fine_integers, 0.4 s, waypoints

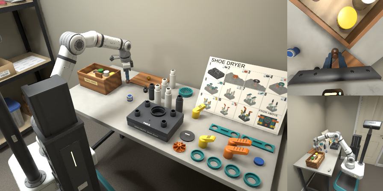R 173 -584 67, 0 -1 -100, 85 -53 0, 19. Base. Camera -858 155 752, 64 -54 -55, -67 -74 -4
17293,-58418,6727,27445,15157,-53,1865,0,0,0

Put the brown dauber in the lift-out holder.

18523,-55220,16895,27360,15280,-45,897,0,-1,-4
